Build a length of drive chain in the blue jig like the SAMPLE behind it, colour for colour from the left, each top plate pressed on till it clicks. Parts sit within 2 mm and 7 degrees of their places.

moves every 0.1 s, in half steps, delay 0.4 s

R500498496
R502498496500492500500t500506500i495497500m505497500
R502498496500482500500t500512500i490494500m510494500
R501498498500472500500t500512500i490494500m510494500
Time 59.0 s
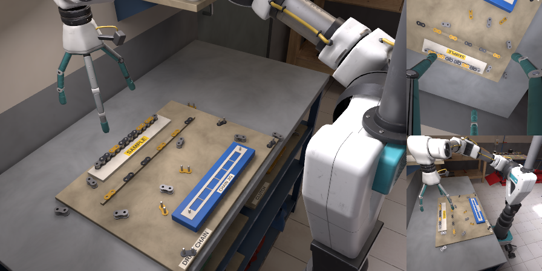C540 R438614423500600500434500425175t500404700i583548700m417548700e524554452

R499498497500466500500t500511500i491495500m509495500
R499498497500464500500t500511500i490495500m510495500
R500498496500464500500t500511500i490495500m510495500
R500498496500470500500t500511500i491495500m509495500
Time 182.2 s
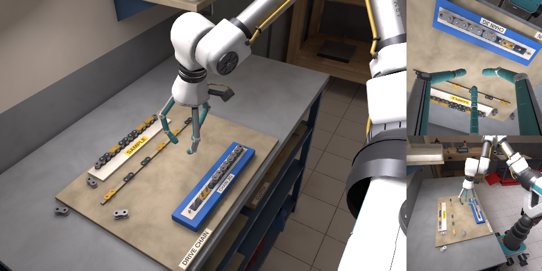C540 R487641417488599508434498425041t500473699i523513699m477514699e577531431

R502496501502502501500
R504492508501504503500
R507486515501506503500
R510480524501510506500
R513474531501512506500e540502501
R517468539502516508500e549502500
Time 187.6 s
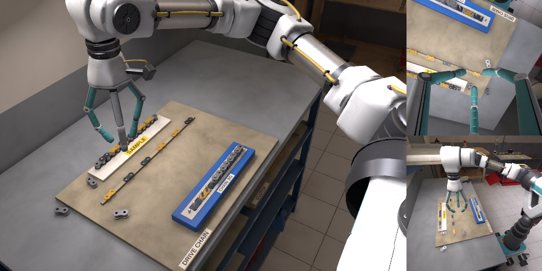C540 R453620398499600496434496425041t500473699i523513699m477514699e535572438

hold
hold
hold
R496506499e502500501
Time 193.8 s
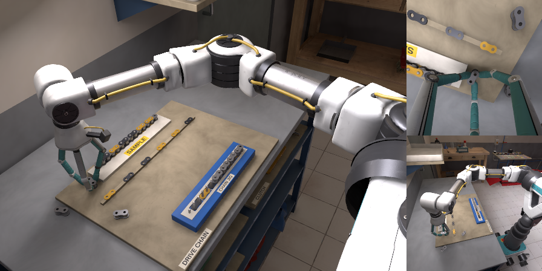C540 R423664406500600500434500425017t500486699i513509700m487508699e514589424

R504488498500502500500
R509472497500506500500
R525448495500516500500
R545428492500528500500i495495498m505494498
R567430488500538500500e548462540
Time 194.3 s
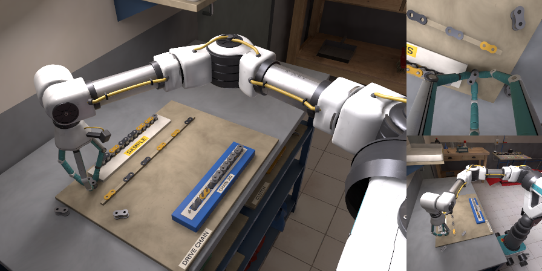C540 R423664406500600500434500425017t500486699i513508699m487508699e514589424

R582446486500544500500
R592468486499548497500
R597484487498548499500
R598492485498550499500
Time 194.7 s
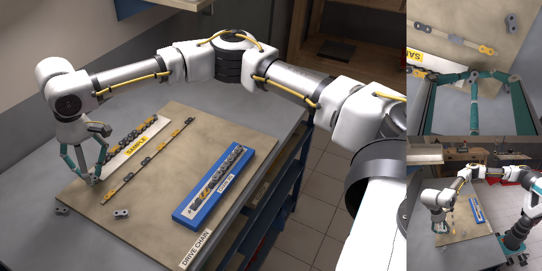C540 R425660406500600500430500429017t500485699i513508699m487508699e517586426

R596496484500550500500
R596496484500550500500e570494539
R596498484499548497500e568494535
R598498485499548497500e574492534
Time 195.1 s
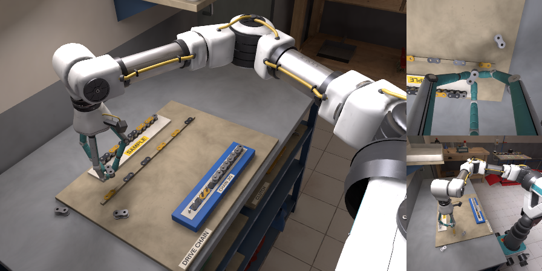C540 R439652405500600500413500450018t500485699i513508699m487507699e527582434

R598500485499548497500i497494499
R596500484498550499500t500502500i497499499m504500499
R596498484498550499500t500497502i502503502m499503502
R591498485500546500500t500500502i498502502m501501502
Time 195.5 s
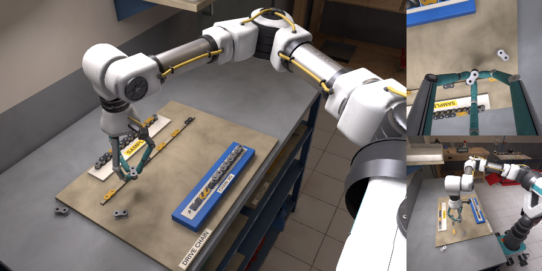C540 R455651403499600501403499475017t500485699i513508699m487507699e539581441

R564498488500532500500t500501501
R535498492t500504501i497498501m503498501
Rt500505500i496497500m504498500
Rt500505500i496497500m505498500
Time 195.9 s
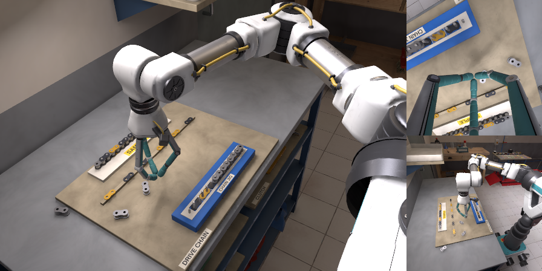C540 R470652401500600500400500502004t500491698i508504697m493503698e550581446

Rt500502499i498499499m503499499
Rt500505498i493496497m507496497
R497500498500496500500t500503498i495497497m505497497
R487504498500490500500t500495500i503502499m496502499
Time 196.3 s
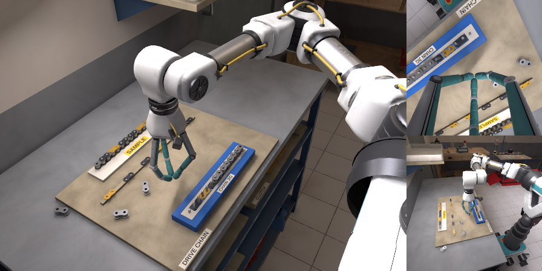C540 R478652399499600500401499516001t500493700i507504700m494503700e556581448

R470510501500482500500t500483500i514508500m486508500
R447518502500472500500t500480500i517510500m482510500
R429526504500464500500t500485500
R418530506501460498500i507504500m493504500
R422528504500460500500
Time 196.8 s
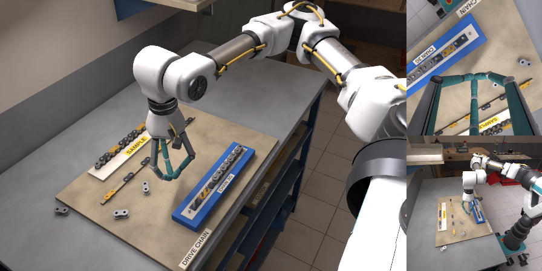C540 R478652400499600500401499514000t500493699i506503699m495503699e556581448

R437522503502466501500
R457514502502476501500
R477506499502486501500
R489502498
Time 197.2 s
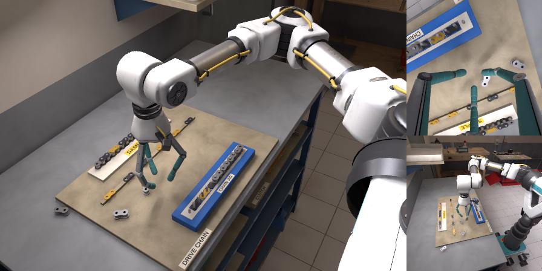C540 R468656401500600500400500497039t500473699i522513699m477513699e548583445

R497500498
hold
hold
R499508497500496500500t500502500i499499500m502499500
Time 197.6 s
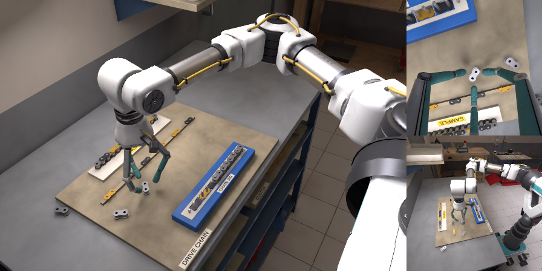C540 R459659401500600500402500482040t500473699i523513699m477513699e541585443

R501518496500492500500t500505500i496498500m504498500
R501526496500492500500
R501526496t500505500i496498500m504498500e502510501
R499520497t500504500i496498500m504498500
R499512497t500504500m504498500
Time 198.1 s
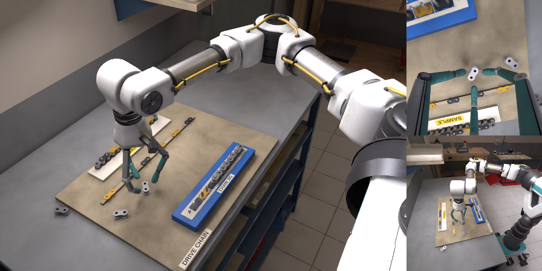C540 R459659401500600500402500480040t500473699i523513699m477513699e541586442

Rt500504500i496498500m504498500
Rt500504500i496498500m504498500
Rt500504500m504498500
R502500497500498500500t500505500i496498500m504497500
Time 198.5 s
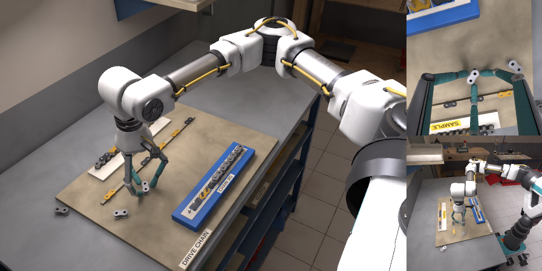C540 R459664401500600500403500477028t500480699i518510699m482510699e541588442

Rt500499500i501500500m505497500
R502500497t500503499i497497499m504497499
R502500497500500500500t500506498i493495497m508495497
Rm507496497
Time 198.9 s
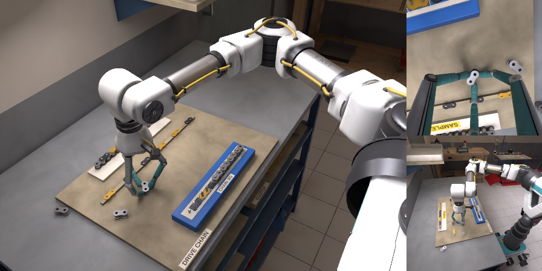C540 R459664401500600500403500477020t500484700i514509699m485509700e541588442

R502498497m507496497
R502486497500502500500
R508472496500506500500
R521446495500516500500i495495498m505495498
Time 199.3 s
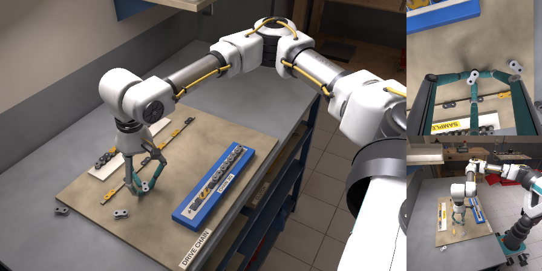C540 R459664401500600500403500476018t500485700i514508699m486508700e541588442

R539430493500528500500
R559432492500536500500
R574448491500542500500
R583468489500546500500e567480522
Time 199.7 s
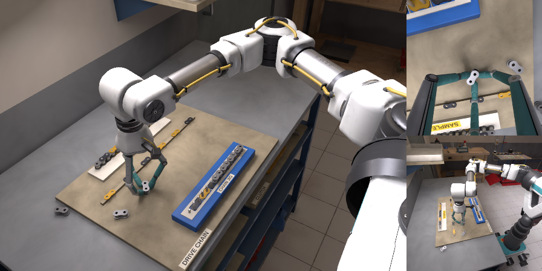C540 R459663401500600500403500477017t500485699i513508699m488508699e541587443

R586484489501546498500
R586492489501546498500i495495498m504495498
R585498486499546497500
R586498489498548499500
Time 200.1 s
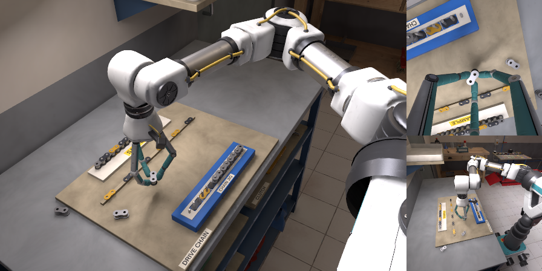C540 R467653400499600500400499494017t500485700i513508699m488508699e547583445

R586498489498548499500
R584498488500548500500
R580500487500546500500
R564500488500540500500
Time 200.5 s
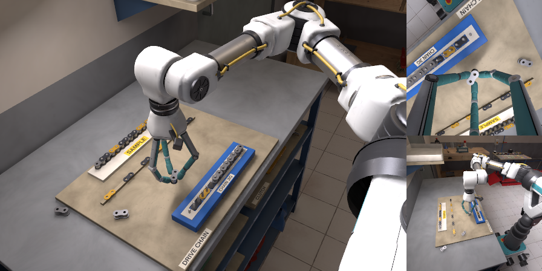C540 R480652399500600501402500520017t500485700i513508699m488508699e558581448

R547502491499530497500
R528502495499520497500
Rm503495499
hold
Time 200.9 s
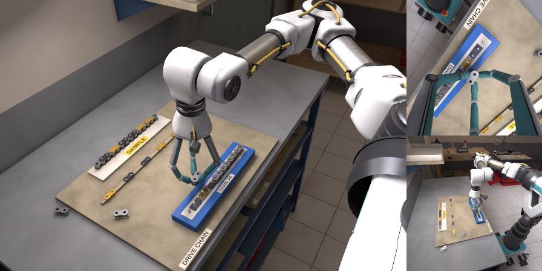C540 R494652398499600500410499544017t500485700i513508699m488508699e568581450

hold
hold
R499498497500496500500
R498500496498494499500
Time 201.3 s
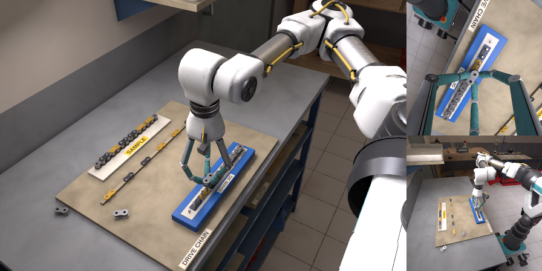C540 R500653397500600500417500556017t500485700i513508699m487508699e573582451

R498504496i496494498
R499510497
R501516496
R502522497e504508501
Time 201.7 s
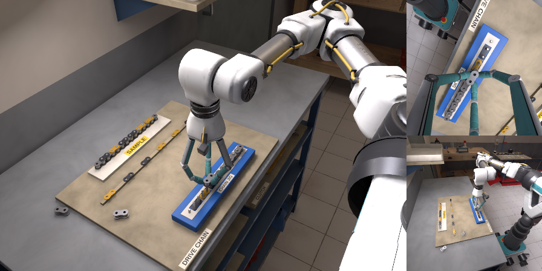C540 R500653397500600500417501556017t500485700i513508699m487507699e573582451

R501524496
R499522497
R499514497
hold
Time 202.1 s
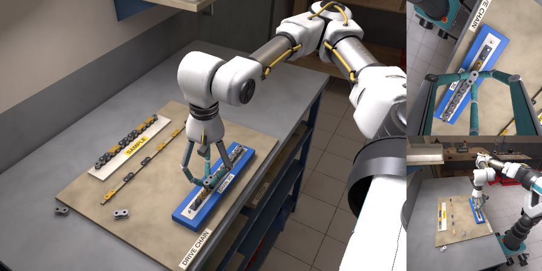C540 R500655397501600499416501555017t500485700i513508699m487507699e573583451

hold
hold
Rt500507498i496495499
hold
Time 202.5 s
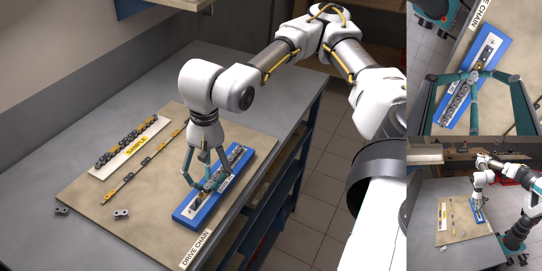C540 R499658397501600499416501555017t500485700i513508699m487507699e572584451

Rt500505498i497496499m502496499
Rt500502499i499499499m501499499
Rt500499500i500500499m499500500
Rt500499500i501501500m499501500
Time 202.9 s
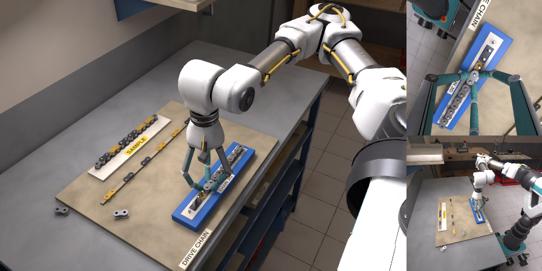C540 R499658397501600499416501555017t500485700i513508699m487507699e573584451

Rt500498500i502501500m498501500
Rt500498500i503501500m497501500
Rt500494500i505503500m494503500
Rt500491500i508504500m491505500
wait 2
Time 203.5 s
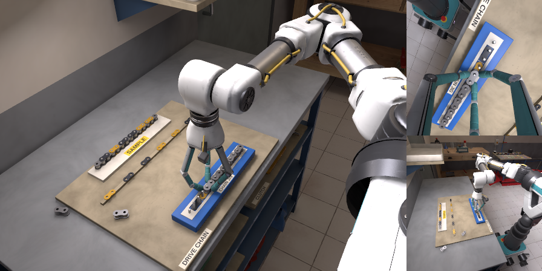C540 R500658397501600499416501555021t500482700i515509699m486508699e573584451

hold
hold
R501496498
R501486498
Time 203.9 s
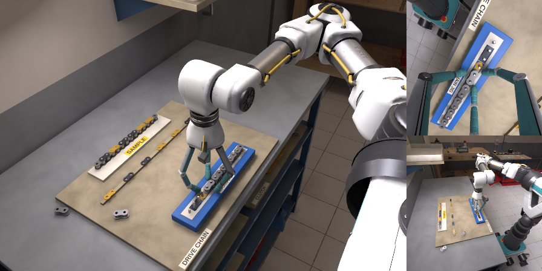C540 R500658397501600499416501555039t500474700i522513699m477513699e573584451

R499474497
R498464496500502500500
R492462494500506500500
R474470489500518500500
R451482483502530501500
R427492476503540499500
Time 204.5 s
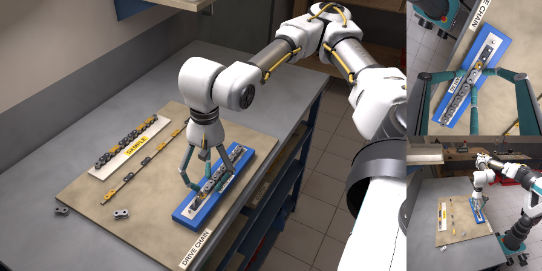C540 R500656397501600499416501555041t500473700i523513699m477513699e573583451

R407496472503546499500
R397498470502548501500e403488475
R393498468502550501500
R392498467501550503500
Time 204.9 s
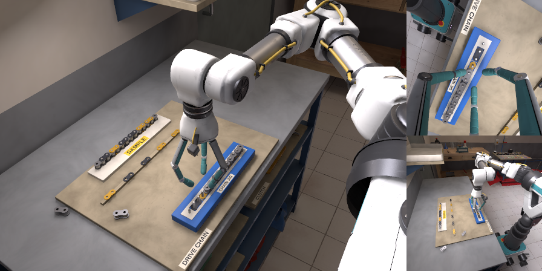C540 R495652395501600499422501563041t500473700i523513699m477513699e569581450

R392498467501550503500
R391502468501550503500
R391506468501552503500
R393518468501552503500
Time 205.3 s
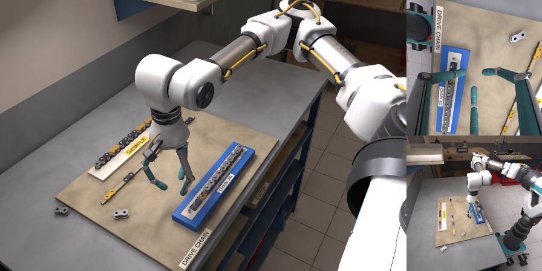C540 R479652391501600500442501581041t500473700i523513699m477513699e553579447

R400530470502550501500
R419534476502542501500
R440532481501534503500
R467520487501522503500e477506484
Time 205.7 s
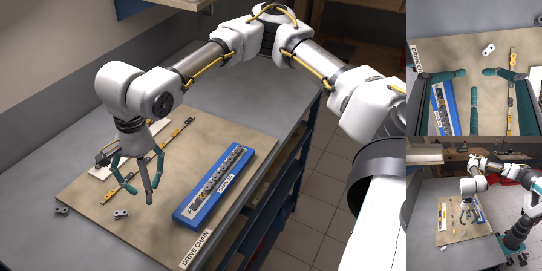C540 R461653386501600500467500594041t500473700i523513699m477513699e538579440

Re492500494
hold
hold
hold
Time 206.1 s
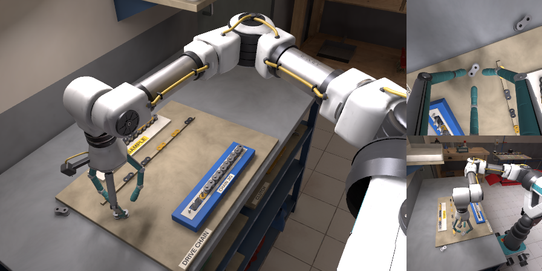C540 R448658383501600500489500599041t500473700i523513699m477513699e526581433

R499508497t500503500i498499500m502499500
R501518496t500505500i496498500m504498500
R501526496t500505500
R501526496t500505500i497498500m504498500
R501520496t500505500i497498500m504498500
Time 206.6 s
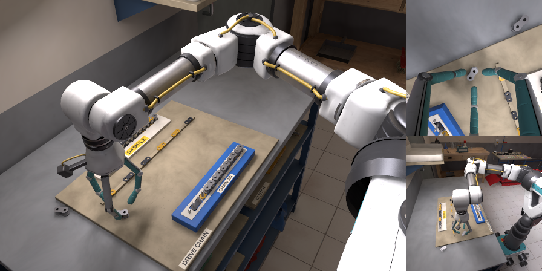C540 R447659383500600500492500600041t500473700i523513699m477513699e525581432

Rt500505500i497498500
R501506498t500505500i497498501m503498501
Rt500505500i497498501m503498501
R501500498t500505500i496498500m504498500
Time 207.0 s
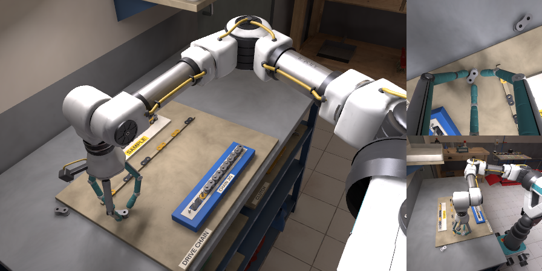C540 R447663382500600500492500600031t500479700i519511699m480511699e524583432

Rt500501500i495497500m505497500
Rt500503499i496498499m504497499
Rt500506497i492495497m509495497
Ri493496497
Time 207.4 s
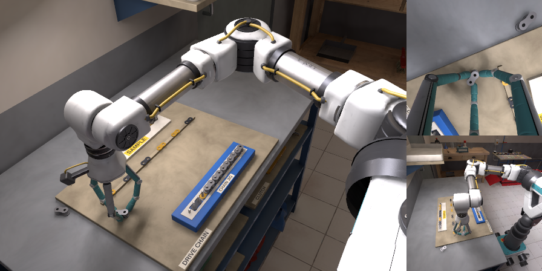C540 R447664382500600500492500600022t500485700i516509700m484509700e524584432

Rt500508498i493495497
R499498497t500507499i494495498
R502486497500498500500
R508472498500494500500t500507498i495494498
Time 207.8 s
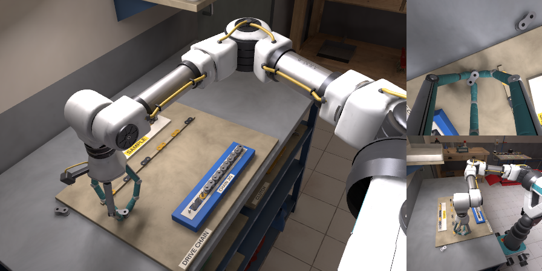C540 R447664382500600500492500600019t500486700i514509700m485508700e524584432

R526448501500482500500
R547430503500470500500m506494498
R567432505500458500500
R582446508500450500500
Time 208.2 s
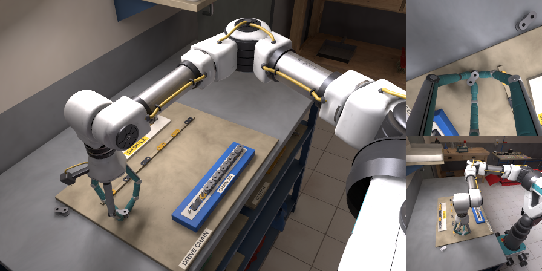C540 R447664382500600500492500600018t500486700i513509700m486509700e524584432

R594468509500448500500
R598482509500446500500e576494541
R600492511501446498500e578498539
R598496509501446498500e577502536
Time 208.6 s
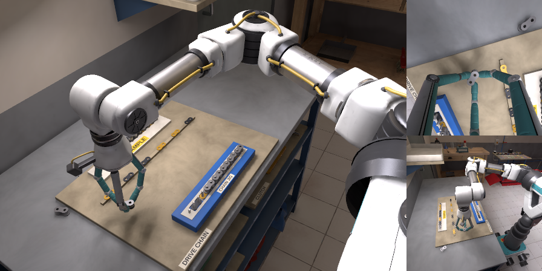C540 R452657383500600500482500598018t500486700i514508700m487509700e529580435

R599498508501446498500m505493498e579504533
R598498509501448498500e583504531
R596498508501448498500
R592500508501448498500
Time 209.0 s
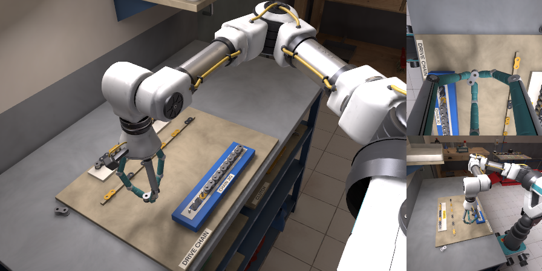C540 R468652385499600500451499587018t500486700i514508700m486509700e541578442

R574502505499454497500
R555502504499464497500
R533502501501478498500
R516500499501488498500i496494498
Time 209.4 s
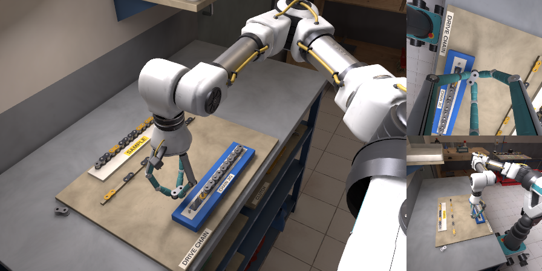C540 R483651387499600500428499570018t500486700i514508700m486508700e553579447

hold
hold
hold
hold
